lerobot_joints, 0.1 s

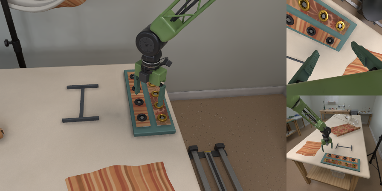R joints -2 28 114 0 38 103, 748 23 150, 0 0 -100, -98 20 0, 102. Torso joints 666. Base. Camera 419 741 784, 34 -70 -62, -88 -47 4
{"j1.pos": -1.9, "j2.pos": 28.0, "j3.pos": 113.5, "j4.pos": -0.1, "j5.pos": 38.3, "j6.pos": 103.4, "grip.pos": 98, "t1.pos": 665.8, "forward.pos": 0.0, "left.pos": 0.0, "turn_left.pos": 0.0}

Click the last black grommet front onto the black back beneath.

{"j1.pos": -1.9, "j2.pos": 25.5, "j3.pos": 114.6, "j4.pos": -0.1, "j5.pos": 40.0, "j6.pos": 103.4, "grip.pos": 100, "t1.pos": 665.6, "forward.pos": -0.1, "left.pos": 0.1, "turn_left.pos": 0.0}
